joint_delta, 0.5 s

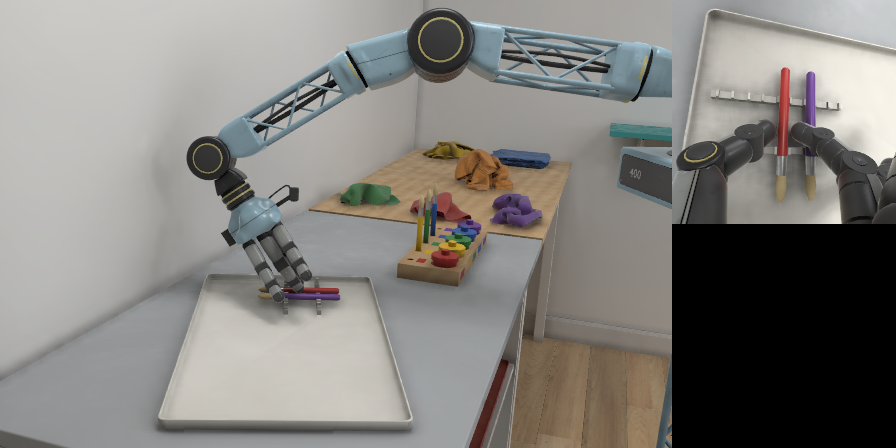R joints 20 78 14 47 -7 92 -97, 781 -164 38, -55 24 -80, 12 97 20, 14, tips 0 -20 176, 30 125 157, 0 17 178, -30 119 162. Torso joints 553. Base. Camera 962 1181 510, -18 -95 -25, -98 18 4

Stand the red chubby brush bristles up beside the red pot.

R500505500498500495500491t500504500i500500500m500493499r500506494 B500500500
